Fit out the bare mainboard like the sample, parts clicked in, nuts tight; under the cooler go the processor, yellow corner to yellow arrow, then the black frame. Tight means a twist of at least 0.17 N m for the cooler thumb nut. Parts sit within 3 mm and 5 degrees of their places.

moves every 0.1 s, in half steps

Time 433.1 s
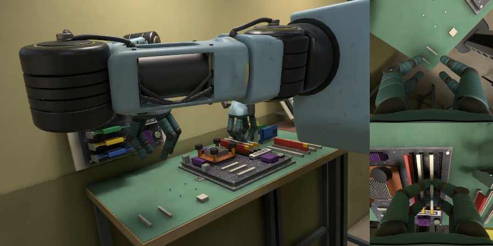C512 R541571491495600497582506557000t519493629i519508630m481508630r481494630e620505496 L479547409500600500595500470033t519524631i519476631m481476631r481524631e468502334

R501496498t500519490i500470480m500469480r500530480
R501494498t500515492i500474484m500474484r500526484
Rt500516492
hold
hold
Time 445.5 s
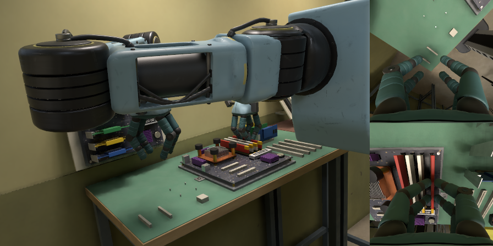C512 R545571494495600497582506557005t519493630i519513630m481513630r481493631e624506496 L479547409500600500595500470033t519524631i519476631m481476631r481524631e468502334

Ri500505499m500505499
Rt500500499i500502500m500502500
Ri500500501m500500501r500500499
Ri500498501m500498501
hold
Rt500501500i500498500m500498500
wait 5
R504500501
hold
hold
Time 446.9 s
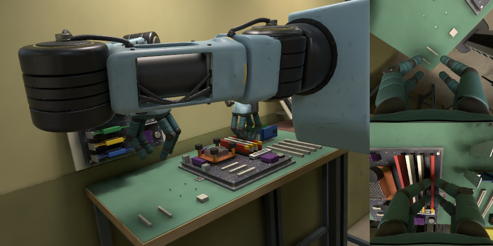C512 R545571494495600497582506557005t519493630i519513630m481513630r481492630e624506496 L479547409500600500595500470033t519524631i519476631m481476631r481524631e468502334

hold
R504494498
R504488498502500497500
R506482499505500493500
R504480501507500490500
hold
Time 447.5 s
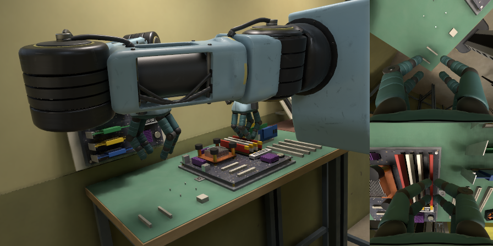C512 R545568494499600499582502557004t519493630i519513630m481513630r481492630e623504496 L479547409500600500595500470033t519524631i519476631m481476631r481524631e468502334

hold
Ri500500501
Rm500501501
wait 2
R503502499t500502501i500495500m500495500r500503501
R503506499
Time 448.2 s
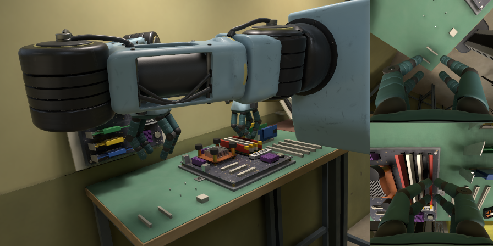C512 R545568494500600500582500557002t519494630i519512631m481512631r481494630e622504496 L479547409500600500595500470033t519524631i519476631m481476631r481524631e468502334

R503510499t500502501i500495500m500494500r500503501
R501512498i500495500m500495500
R501510496i500495500m500495500
R499508494t500507497i500489495m500489495r500510495
R496508495t500520488i500469480m500469480r500530480
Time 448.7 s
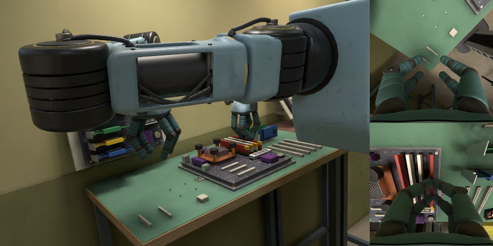C512 R545569494500600500582500557000t519497630i519508632m481508632r481496630e621504496 L479547409500600500595500470033t519524631i519476631m481476631r481524631e468502334

Rt500524484i500464473m500464473r500535473
R498502496t500522486i500466475m500466475r500532476
R499496497i500465474r500532475e497494501
R501490498t500522486m500465474r500533474e498488499
R501484498t500523485i500464472m500464472r500534473
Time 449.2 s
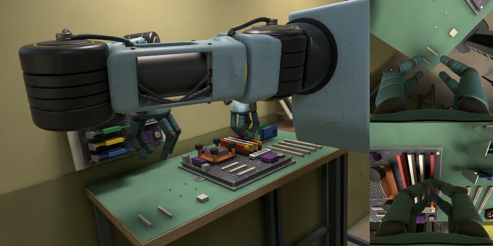C512 R544569493500600500582500557000t519498629i519507631m481507631r481498630e621504496 L479548409500600500595500470033t519524631i519476631m481476631r481524631e468502334

R504484498t500523484i500463471m500463471r500535471
Rt500524483i500462470m500463470r500535470
Ri500462469m500462469r500536469
Rt500525483i500461468m500461468r500537468
Rt500525482i500460467m500460467r500537467
Rt500526481i500460465m500460465r500538466
R503496499t500521485i500464471m500465471r500533472
